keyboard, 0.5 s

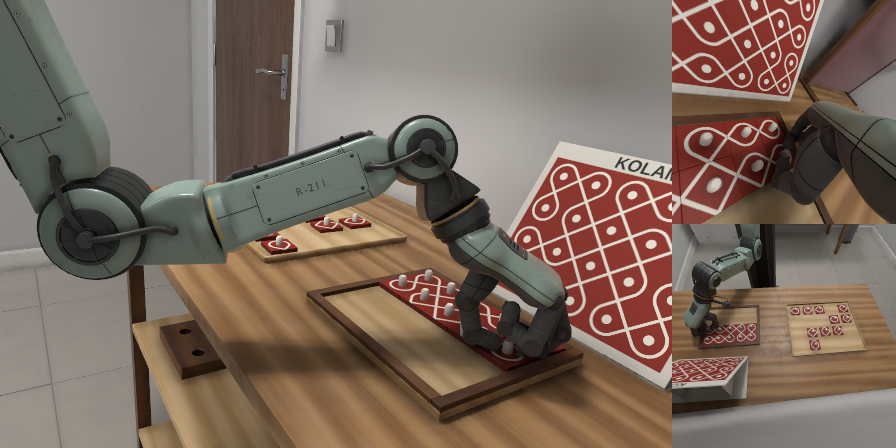R 223 323 531, 2 100 -3, 94 -3 -33, 6, tips 22 38 128, 24 73 130, 8 53 78, -13 51 69. Base. Camera 340, 2 31 95, 100 -7 0

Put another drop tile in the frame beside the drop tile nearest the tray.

> a6 r24 w7 q1 x1 thumb 0 0 1 index 1 1 1 middle 0 -1 7 ring 0 -1 7
